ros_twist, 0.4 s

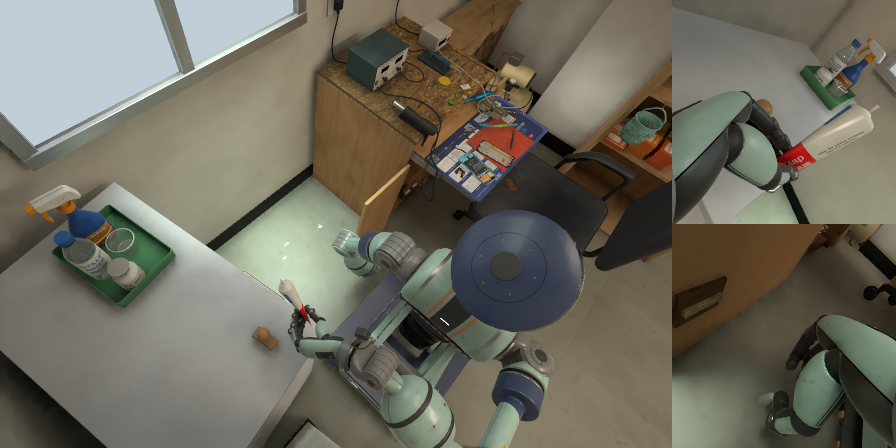R -176 -358 35, 0 0 -100, -99 -16 0, 16, tips 17 25 107, 17 69 108, 6 43 74, -10 40 66. L 408 -272 952, -41 -81 -41, -91 36 21, 7, tips 15 -35 125, 21 -57 126, 4 -56 125, -13 -52 122. Camera 557 -120 1785, -39 -27 -88, -68 72 8

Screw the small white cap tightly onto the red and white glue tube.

right_twist: {linear: {x: 0.010, y: 0.004, z: -0.024}, angular: {x: 0.00, y: 0.00, z: 0.00}}
right_gripper: {position: 0.016}
right_thumb: {thumb_x: 0.000, thumb_y: 0.000, thumb_z: 0.000}
right_index: {index_x: 0.000, index_y: 0.000, index_z: 0.000}
right_middle: {middle_x: 0.000, middle_y: 0.000, middle_z: 0.000}
right_ring: {ring_x: 0.000, ring_y: 0.000, ring_z: 0.000}
left_twist: {linear: {x: 0.000, y: 0.000, z: 0.000}, angular: {x: 0.00, y: 0.00, z: 0.00}}
left_gripper: {position: 0.000}
left_thumb: {thumb_x: 0.000, thumb_y: 0.000, thumb_z: 0.000}
left_index: {index_x: 0.000, index_y: 0.000, index_z: 0.000}
left_middle: {middle_x: 0.000, middle_y: 0.000, middle_z: 0.000}
left_ring: {ring_x: 0.000, ring_y: 0.000, ring_z: 0.000}
